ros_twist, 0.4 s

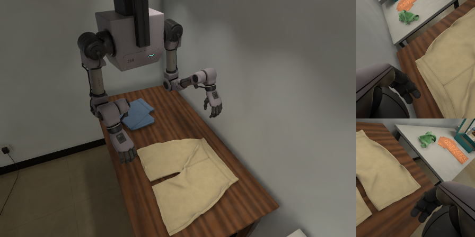R 360 -270 262, -17 -2 -99, 98 13 -17, 52, tips 15 13 124, 23 80 125, 5 80 125, -14 80 122, -35 80 110. L 360 270 263, -17 3 -98, -98 14 18, 52, tips 15 -14 125, 23 -80 126, 5 -81 125, -14 -80 121, -35 -81 110. Base. Camera 990 -503 1015, -59 50 -64, 62 78 4

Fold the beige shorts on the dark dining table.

right_twist: {linear: {x: 0.000, y: 0.000, z: 0.000}, angular: {x: 0.00, y: 0.00, z: 0.00}}
right_gripper: {position: 0.051}
right_thumb: {thumb_x: 0.000, thumb_y: 0.000, thumb_z: 0.000}
right_index: {index_x: 0.000, index_y: 0.000, index_z: 0.000}
right_middle: {middle_x: 0.000, middle_y: 0.000, middle_z: 0.000}
right_ring: {ring_x: 0.000, ring_y: 0.000, ring_z: 0.000}
right_little: {little_x: 0.000, little_y: 0.000, little_z: 0.000}
left_twist: {linear: {x: 0.000, y: 0.000, z: 0.000}, angular: {x: 0.00, y: 0.00, z: 0.00}}
left_gripper: {position: 0.052}
left_thumb: {thumb_x: 0.000, thumb_y: 0.000, thumb_z: 0.000}
left_index: {index_x: 0.000, index_y: 0.000, index_z: 0.000}
left_middle: {middle_x: 0.000, middle_y: 0.000, middle_z: 0.000}
left_ring: {ring_x: 0.000, ring_y: 0.000, ring_z: 0.000}
left_little: {little_x: 0.000, little_y: 0.000, little_z: 0.000}
cmd_vel: {linear: {x: -0.001, y: 0.040}, angular: {z: -0.101}}
